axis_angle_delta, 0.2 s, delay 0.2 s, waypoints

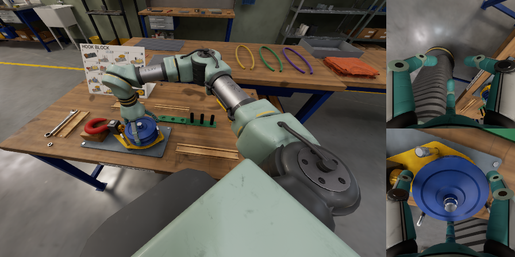R 534 -85 909, 1 1 -100, -87 -50 -1, 142, tips 0 -83 147, 70 40 147, -70 40 147. L 415 410 1055, 0 -1 -100, 100 9 0, 57, tips 0 36 138, 32 -18 138, -32 -18 138. Base. Head -37 50. Camera 87 -45 1361, 51 -39 -77, -60 -80 0

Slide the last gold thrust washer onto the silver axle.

right position: -0.2 -0.6 3.6; rotation: -0.83 0.56 0.05 0.4; gripper: 12.9; thumb: 0.0 1.3 0.0; index: -0.9 -0.5 0.0; middle: 0.9 -0.5 0.0
left position: 0.0 -0.1 0.0; gripper: 5.7; thumb: 0.0 0.0 0.0; index: 0.0 0.0 0.0; middle: -0.1 0.0 0.0
base: 0.0 0.0 0.0
head: 0.7 0.0
